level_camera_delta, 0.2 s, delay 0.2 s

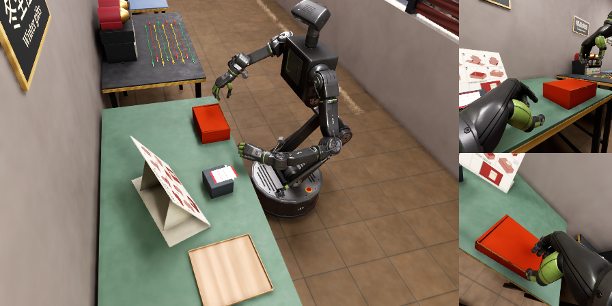R -4 1014 1524, 0 100 2, -95 1 -31, 36, tips 15 21 124, 21 73 126, 4 73 126, -12 73 121, -27 75 110. L 101 1126 1242, -43 57 70, 84 54 6, 17, tips 15 -24 124, 15 -69 125, 6 -43 74, -10 -41 66, -21 -39 60. Base. Camera 1198, 2 68 73, 100 -3 0

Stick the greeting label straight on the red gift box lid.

R500500500500500500499t500500500i500500500m500500500r500500500l500500500 L504496428470488508499t500500500i499500500m500500500r500500500l500500500 B500500500
